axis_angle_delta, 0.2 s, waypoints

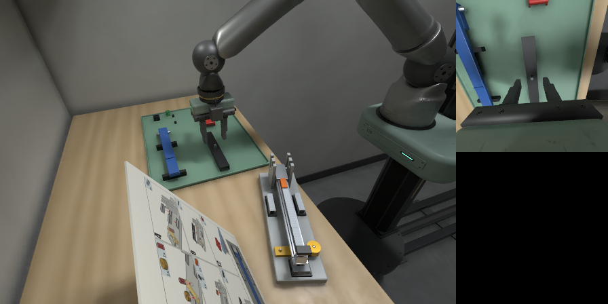R 639 -119 62, 0 0 -100, -100 3 0, 46. Camera 801 447 469, -26 -74 -62, -94 35 -2

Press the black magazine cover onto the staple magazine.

position: 0.0 0.1 -0.3; rotation: -0.61 -0.65 0.45 0.3
